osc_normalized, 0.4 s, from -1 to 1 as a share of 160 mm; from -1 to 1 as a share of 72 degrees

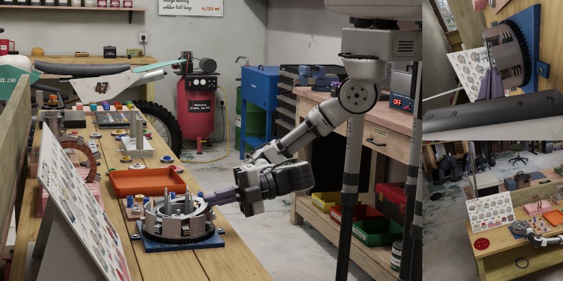R 757 128 81, 96 -19 -21, -20 5 -98, 1. Base. Camera 1329 1306 511, -43 -88 -22, -90 43 2

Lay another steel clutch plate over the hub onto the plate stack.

[0.000, 0.001, -0.002, 0.000, 0.002, -0.007, 0.71, 0.000, 0.000, 0.000]
